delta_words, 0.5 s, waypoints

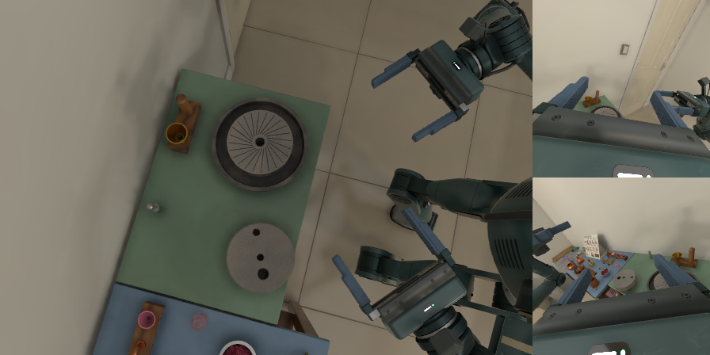R 230 652 230, -84 17 -51, -48 18 86, 110. L 156 566 6, -55 7 83, 83 -3 55, 110. Base. Camera 1796, 1 99 16, 100 -1 0

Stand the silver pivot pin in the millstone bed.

R left 3 down 1 away 1 tipaway 0 L left 3 down 1 away 1 tipaway 0 B610518532
